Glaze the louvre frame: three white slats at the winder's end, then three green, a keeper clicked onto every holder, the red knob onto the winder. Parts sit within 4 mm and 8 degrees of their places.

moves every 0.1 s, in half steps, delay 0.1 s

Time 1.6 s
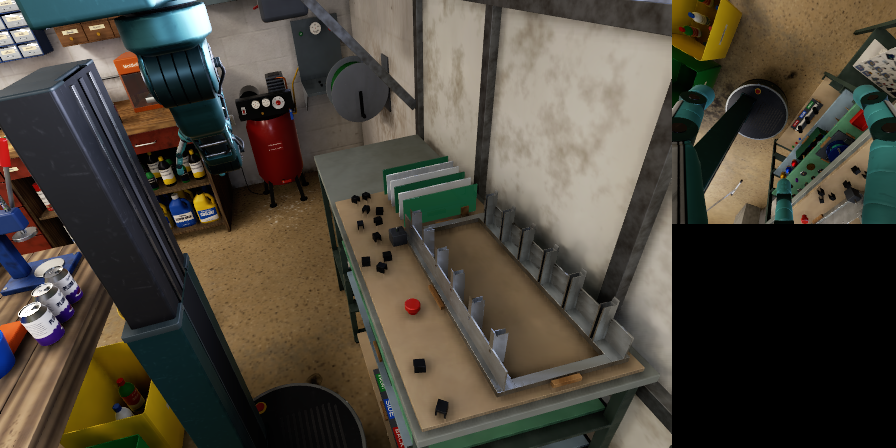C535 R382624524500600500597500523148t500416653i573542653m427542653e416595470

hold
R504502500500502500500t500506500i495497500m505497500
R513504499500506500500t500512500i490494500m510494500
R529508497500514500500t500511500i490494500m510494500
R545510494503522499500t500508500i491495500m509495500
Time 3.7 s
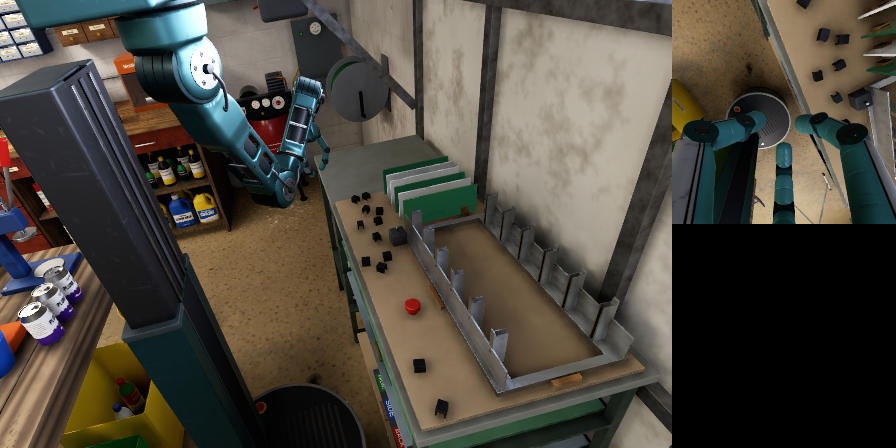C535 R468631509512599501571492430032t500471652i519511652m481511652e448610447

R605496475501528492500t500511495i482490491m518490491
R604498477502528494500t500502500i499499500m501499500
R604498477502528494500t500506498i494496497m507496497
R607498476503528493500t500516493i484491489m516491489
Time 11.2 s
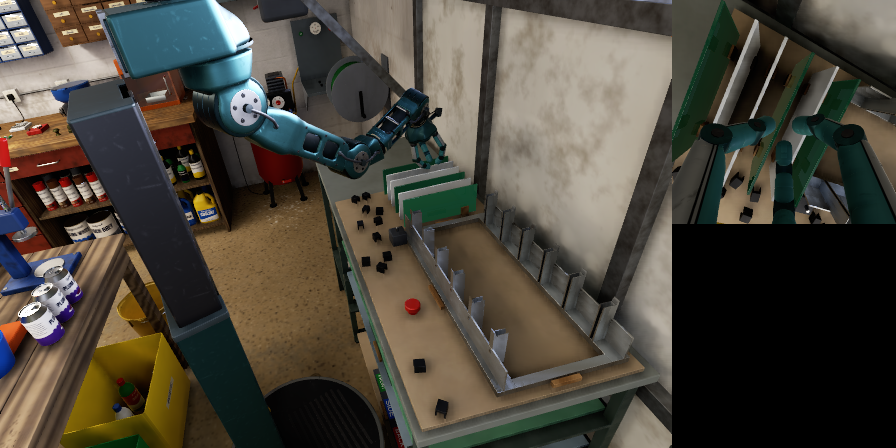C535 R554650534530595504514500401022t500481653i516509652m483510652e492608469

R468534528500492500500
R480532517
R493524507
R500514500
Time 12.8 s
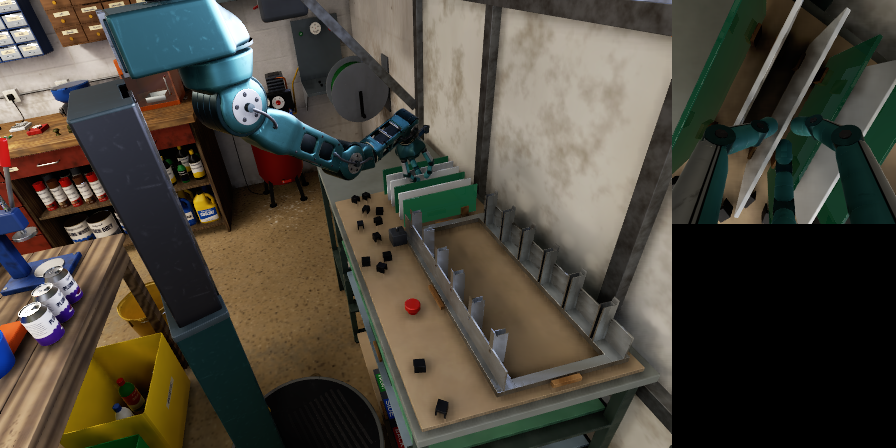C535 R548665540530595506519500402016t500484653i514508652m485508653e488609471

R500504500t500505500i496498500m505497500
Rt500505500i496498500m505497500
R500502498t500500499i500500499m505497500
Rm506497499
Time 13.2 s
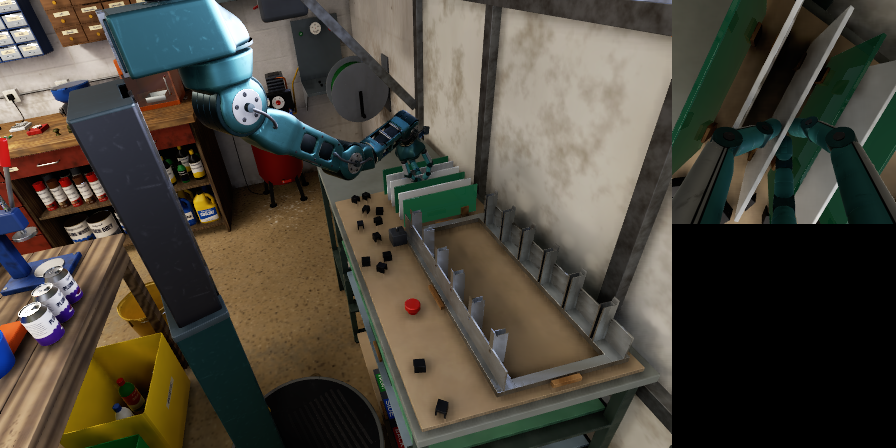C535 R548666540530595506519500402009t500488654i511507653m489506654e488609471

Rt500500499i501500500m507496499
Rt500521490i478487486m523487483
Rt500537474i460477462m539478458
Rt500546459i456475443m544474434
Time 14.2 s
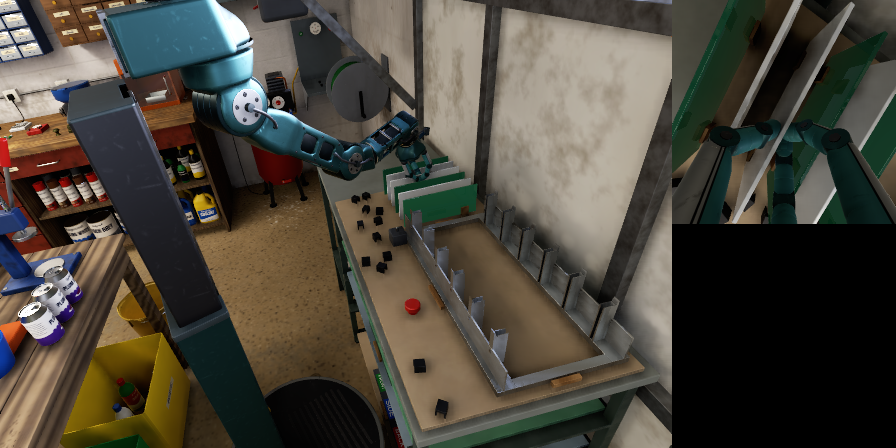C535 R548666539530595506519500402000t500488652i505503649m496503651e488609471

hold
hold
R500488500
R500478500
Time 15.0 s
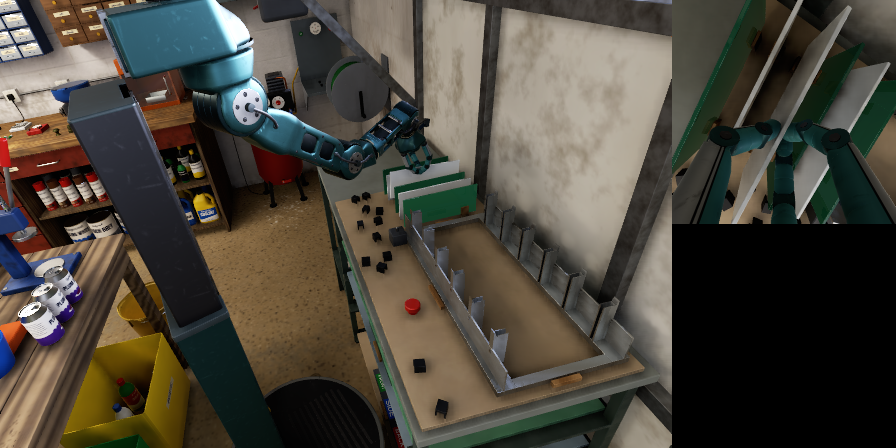C535 R548658540530595506519500402000t500488652i505503649m496503651e488609471

R503410486
R506420469
R513432443500500498500
R516446420
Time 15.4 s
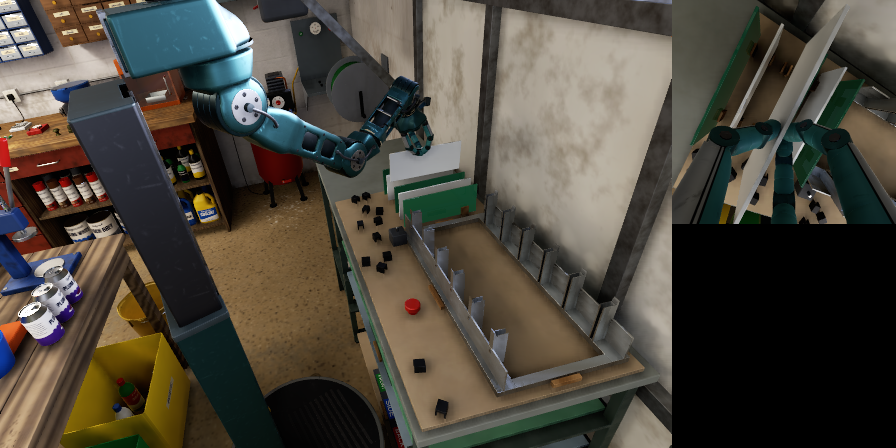C535 R549639535530595506519500402000t500488652i505503649m496503651e490607471

R519462402498500500500
R520470396498500500500
R520476396
R520480396498500500500
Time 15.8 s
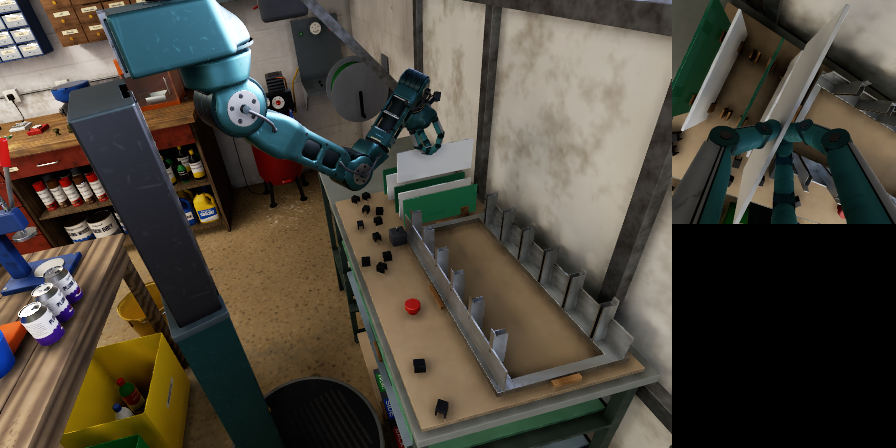C535 R553632515531595506519500402000t500488652i505503649m496503651e493612462

R520482396
R520484396498502500500
R518496408
R515508425498500500500
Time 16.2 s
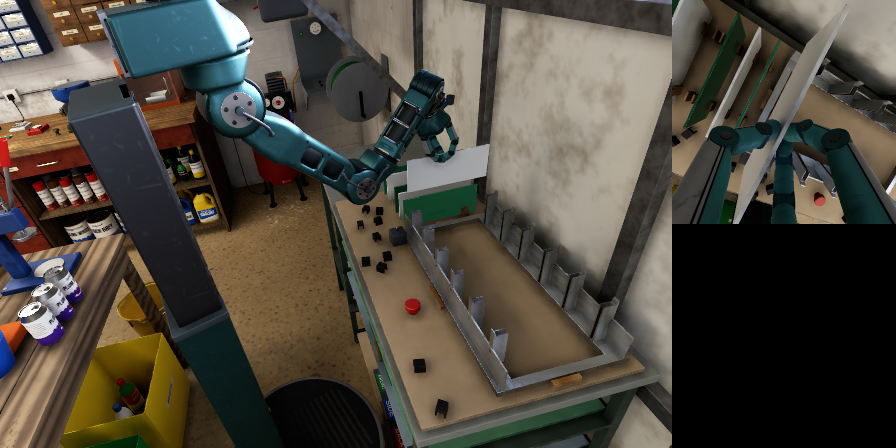C535 R557628493532595505518499402000t500488652i505503649m496503651e496615451

R510514451
R503514474
R500508492
hold
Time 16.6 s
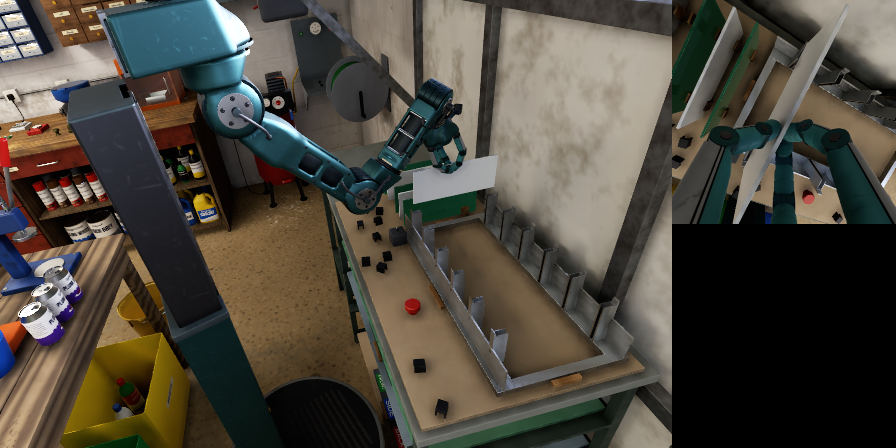C535 R559631484532595505519499402000t500488652i505503649m496503651e496617445

hold
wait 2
R500498500
R500500500
hold
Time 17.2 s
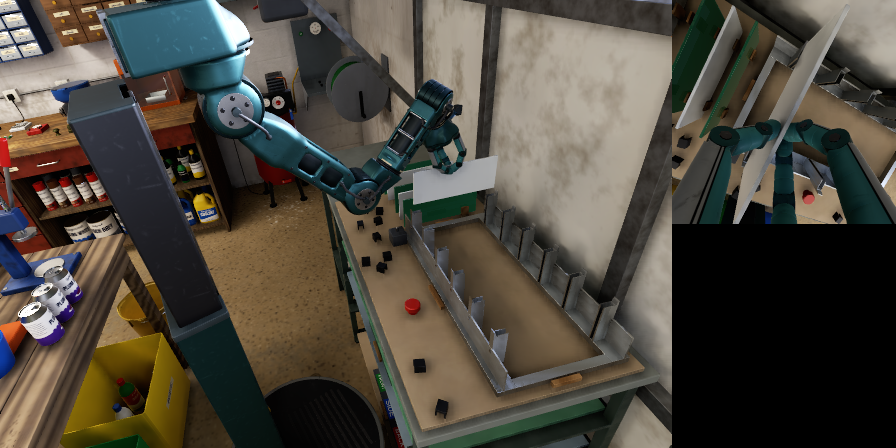C535 R559631484532595504519498402000t500488652i505503649m496503651e496618445

hold
hold
R498506498500502498500
R498514498499502496500
R496522497499502496500
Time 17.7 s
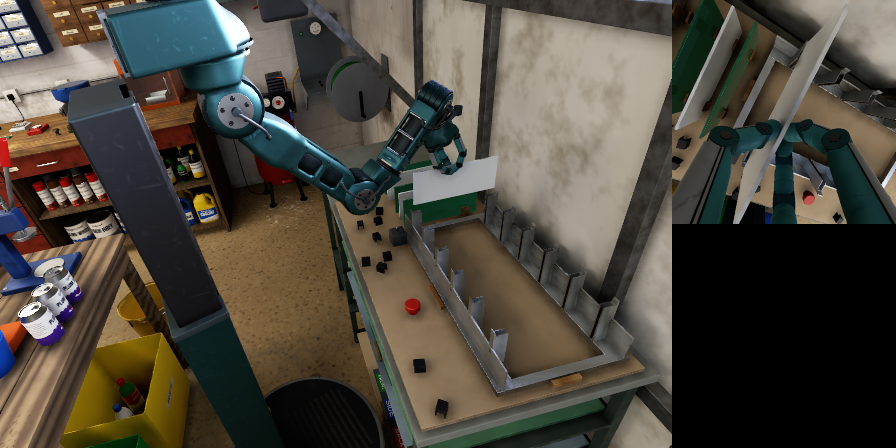C535 R559632484532595504518498402000t500488652i505503649m496503651e495618445

R498524500
R498530500
R500532500
R500540500
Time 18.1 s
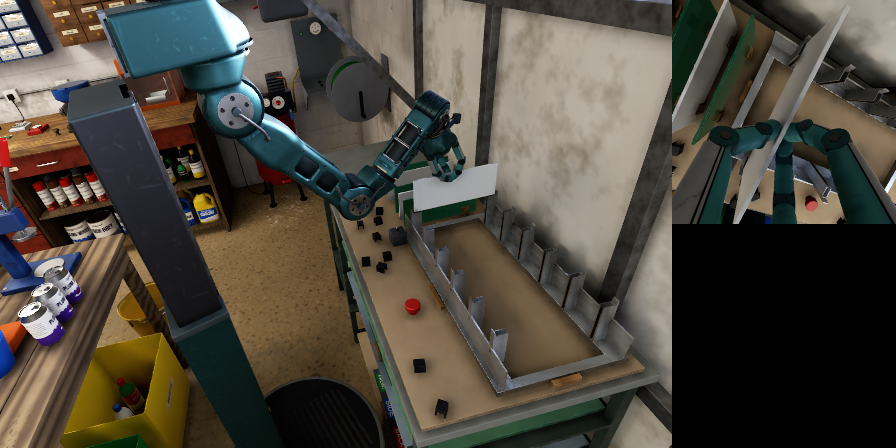C535 R559638484534594503517497401000t500488652i505503649m496503651e492621444

R498550500
R498560500
R498566500
R500562498
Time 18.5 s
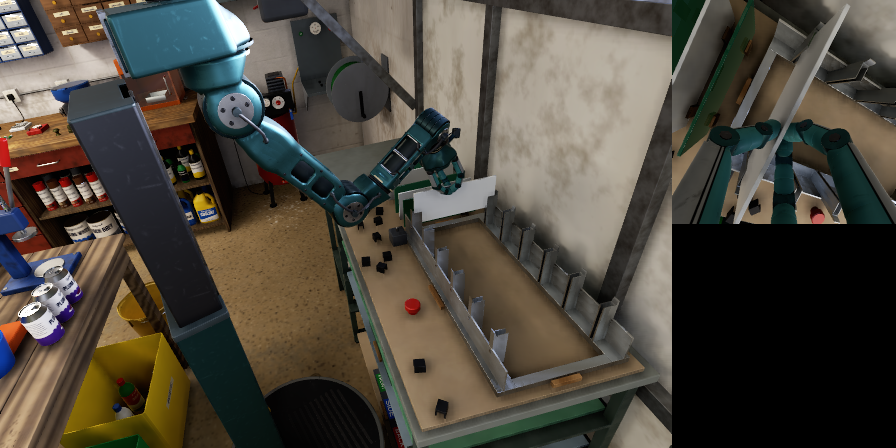C535 R559649484534594503517497401000t500488652i505503649m496503651e488624442

R498554498
R500538500
R498526500t500536473i465480462m537478457
R500512500t500514493i485492490m516491489
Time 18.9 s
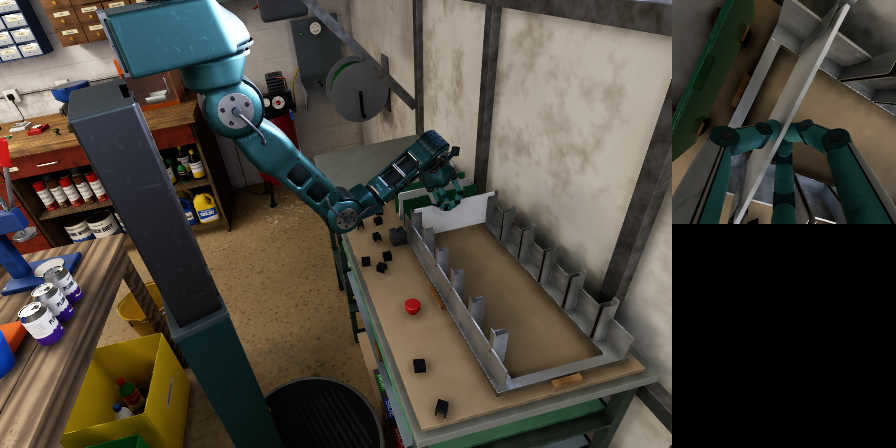C535 R559661484534594503517497401000t500488652i505503649m496503651e484626441

Rt500499500i500500501m499500500
Rt500499500i501500500
Rt500499499i501501499m499500499
Rt500499499i501501499m499500499
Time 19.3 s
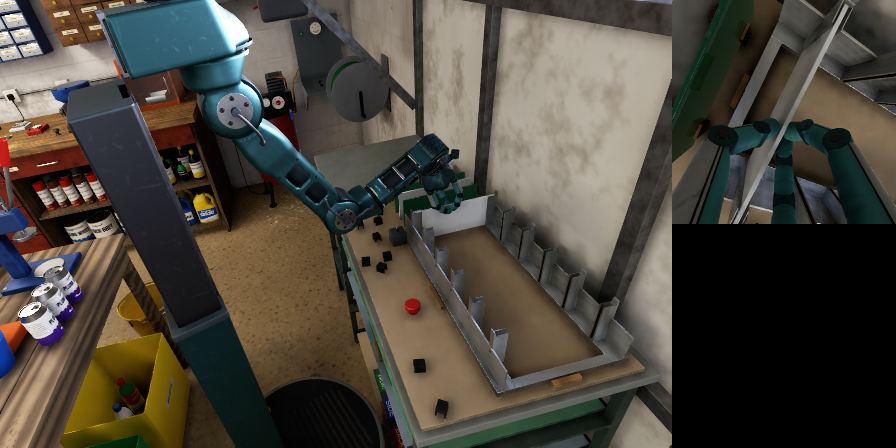C535 R559662484534594504517498401004t500485653i506504650m493504652e484627440

Rt500495499i505503500m495503499
Rt500494500i507504502m492505500
Ri507504503m492505501
R500496500t500500501i505503502
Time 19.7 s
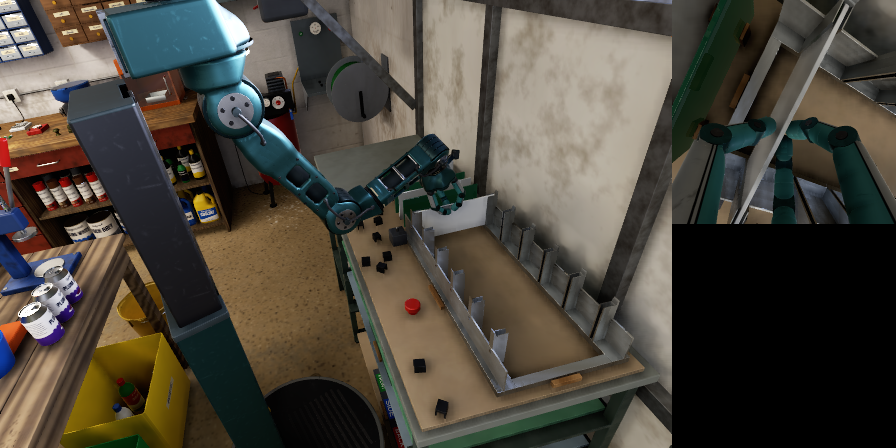C535 R559663484534594503517497401013t500480652i511506650m489506651e484627440

R500486500i503502501
R500472500
R500454500
R499444504
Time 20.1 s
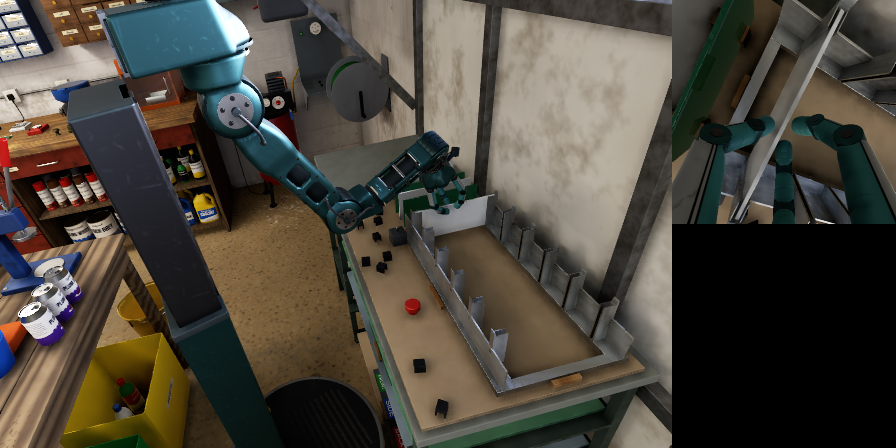C535 R559660484534594503517497401021t500480653i516509652m484509652e484626441

R497448514
R494462531500500498500
R489480559501500494500
R482494582502498492500
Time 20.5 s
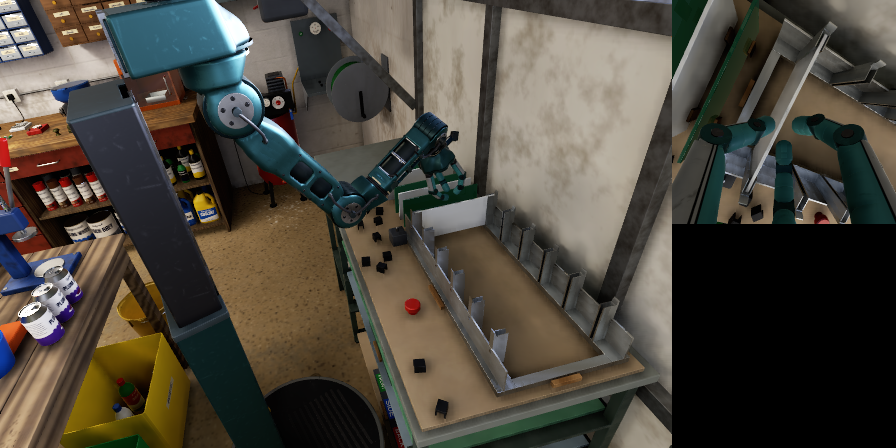C535 R558649487535594504517498401022t500480653i516509652m484509652e487624443

R479502598504498491500
R477506606504498491500
R477510608504500489500
R477512606504500489500
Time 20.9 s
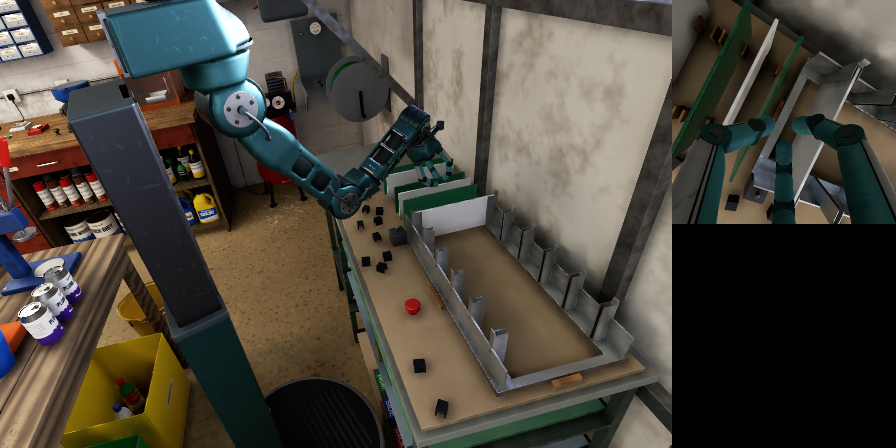C535 R554649507540591506518498402022t500480653i516509652m484509652e484623452

R477514606504498491500
R477514606504498489500
R476516603504498489500
R479518598504498491500
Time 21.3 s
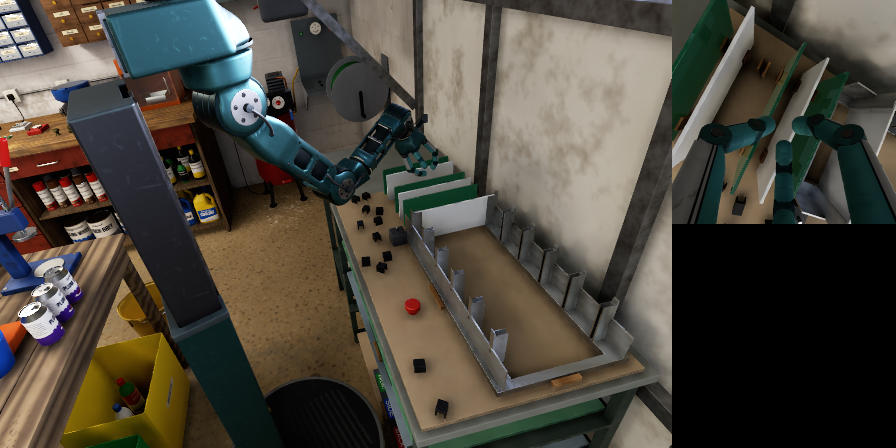C535 R550652529547588508518499402022t500480653i516509652m484509652e481620462

R481520586503498493500
R485522564503500493500
R493522537
R497518516
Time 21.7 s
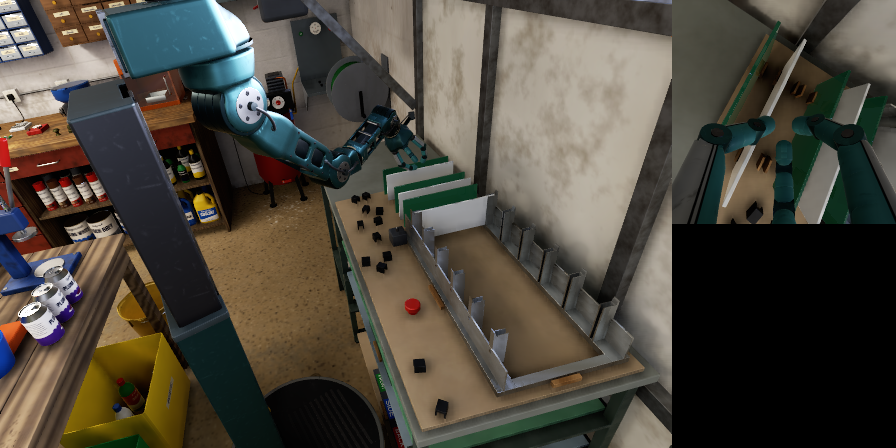C535 R546656548553584510519500402022t500480653i516509652m484509652e480614472

hold
R500502500
hold
hold
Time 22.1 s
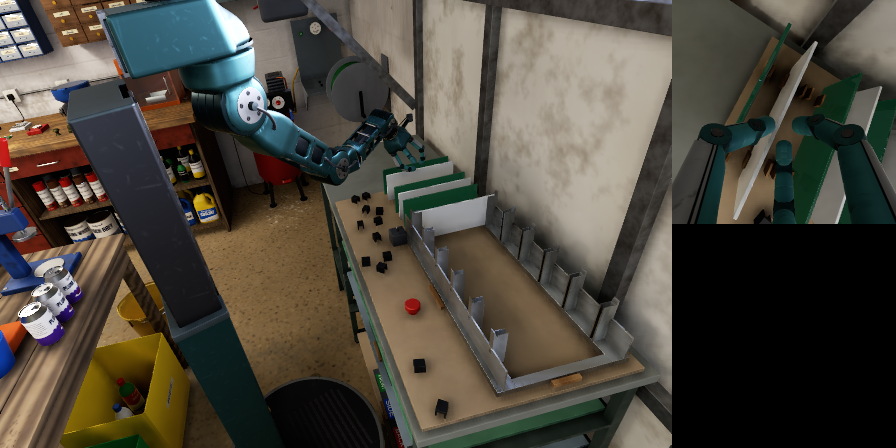C535 R545658550553584510518500402022t500480653i516509652m484509652e479613473

R500506500
R500512500
R500516500
R500520500
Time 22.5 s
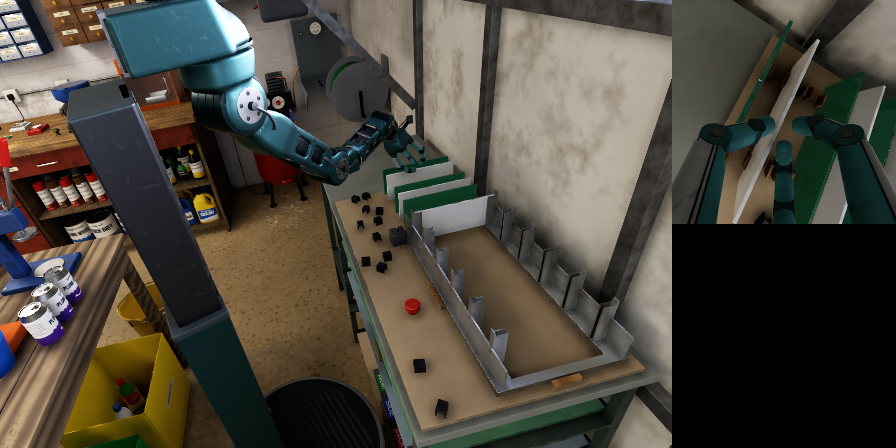C535 R545660550553584510518500402022t500480653i516509652m484509652e479613473

R500522500
R500522498t500503500i498499500m502499500
R500518500t500505500i496498500m504498500
R500514500t500505500
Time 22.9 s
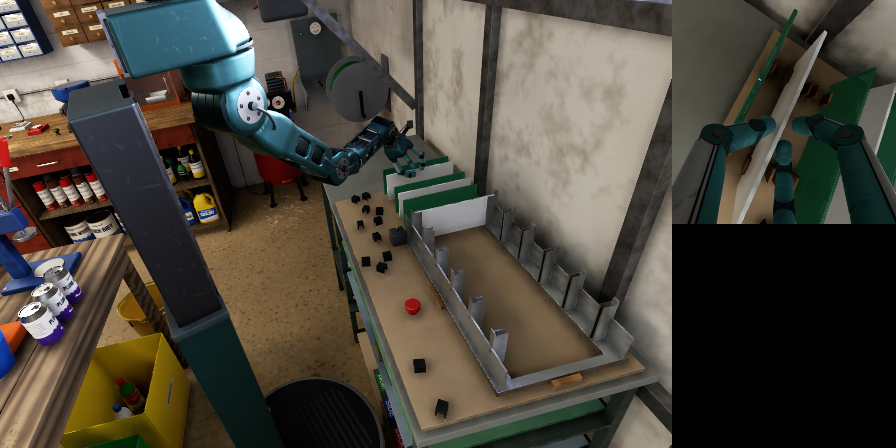C535 R545664550553584510519500402019t500482653i515509652m484509652e479613473

R500508500t500505500i496498500m504497500
R500504500500498500500t500505500i496498500m504497500
R500502500t500505500i496498500m504497500
Rt500500499i496497500m501500500
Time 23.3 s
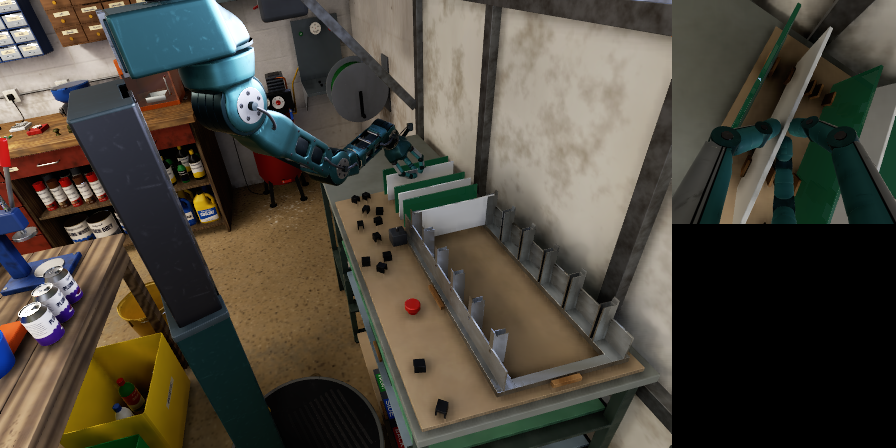C535 R545666550553584511519500402009t500487653i511507653m489507653e479613473

Ri495497500
Rt500500499i494497499
Rt500510495i489494493m512493493
Rt500529482i469482472m532481473
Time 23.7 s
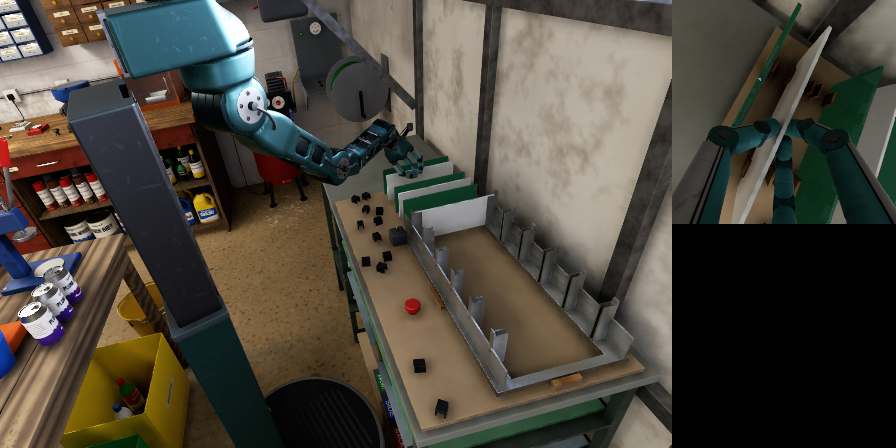C535 R545666550553584511519500402007t500486653i508505653m490506653e480613473

Rt500541466i458476447m543475450
Rt500544460i457475440m542475444
Ri457475440m542476443
R500490500t500543461
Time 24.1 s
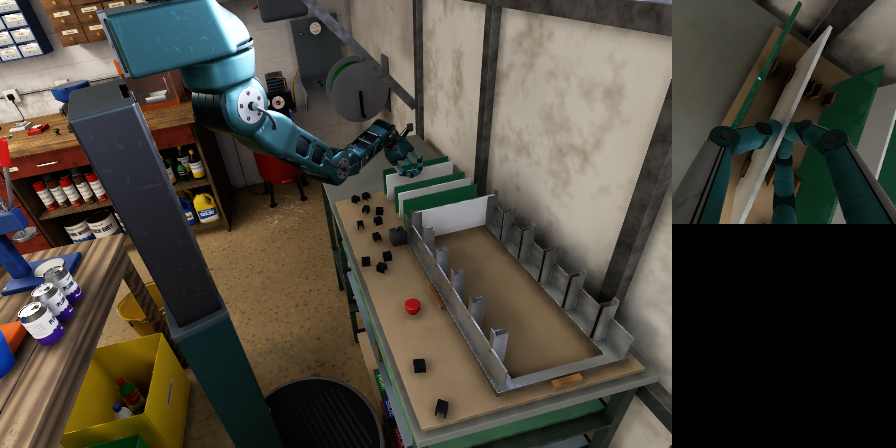C535 R546666550553584510519500402000t500488652i505503650m495503650e480613473

R500478500t500543462
R500458500
R500440500
R500420500
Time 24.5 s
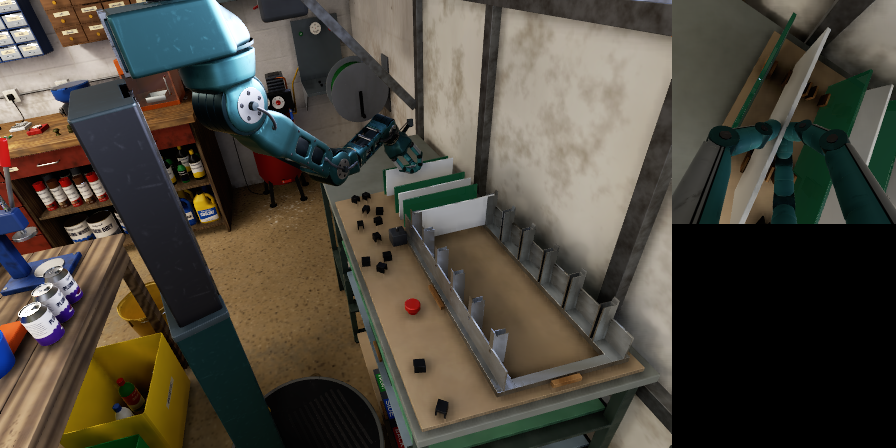C535 R546661550553584510519500402000t500488651i505503650m495503650e479613473

R501408496
R504416478
R509434455
R515450425
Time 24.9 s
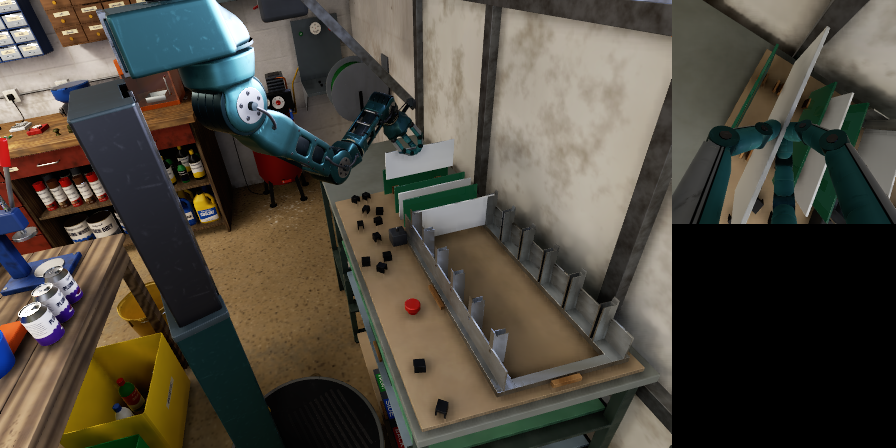C535 R546644547553584511520500402000t500488651i505503650m495503650e480613473

R519460404500502498500
R521470390
R522474388
R521478390498500500500
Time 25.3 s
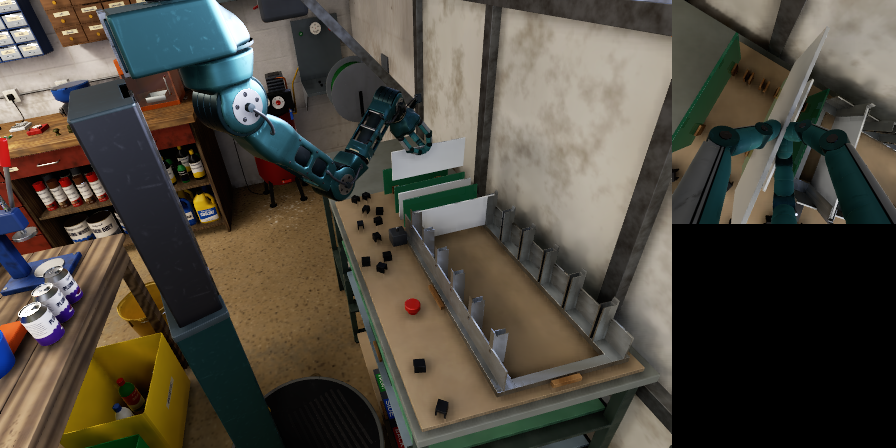C535 R550636527554584511519501402000t500488651i505503650m495503650e481619464

R521482390
R521484390
R522486388498502498500
R522488386
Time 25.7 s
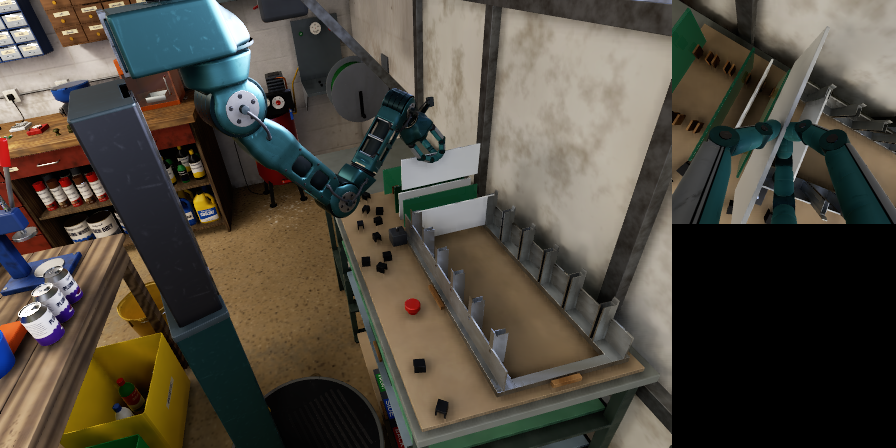C535 R554632504554583511519500402000t500488651i505503650m495503650e483623452

R522488388
R522488388
R521490390
R524490388
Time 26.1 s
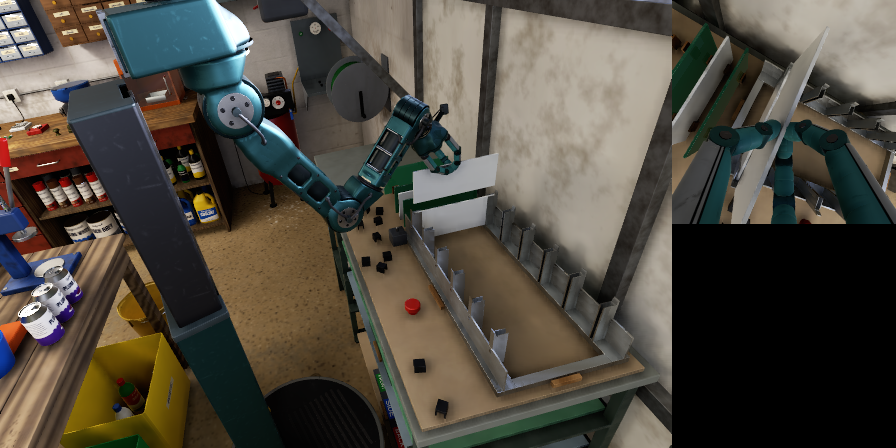C535 R559630483555583510519500402000t500488651i505503650m495503650e485626441

R523490390
R521494390
R519500392
R519506402498502500500
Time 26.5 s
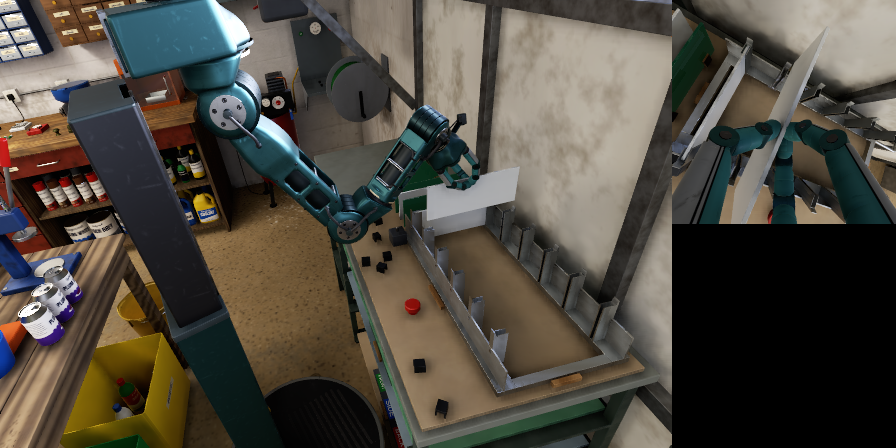C535 R564628456555583510518500402000t500488651i505503650m495503650e488626430

R516512418
R510514447498500500500
R504512470
R500506488
